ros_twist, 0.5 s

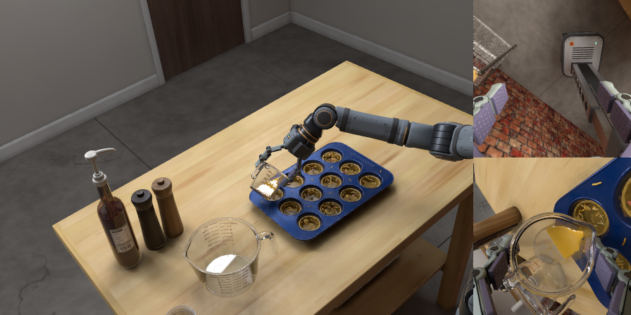R 628 -469 107, 68 27 -68, -71 2 -70, 86. L 307 301 412, 0 0 -100, 0 -100 0, 106. Camera 495 649 1117, 15 -75 -64, -99 -11 -11

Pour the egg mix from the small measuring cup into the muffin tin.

right_twist: {linear: {x: 0.019, y: 0.017, z: -0.015}, angular: {x: 0.41, y: -0.35, z: -0.01}}
right_gripper: {position: 0.076}
left_twist: {linear: {x: 0.000, y: 0.002, z: 0.000}, angular: {x: 0.00, y: 0.00, z: 0.00}}
left_gripper: {position: 0.106}
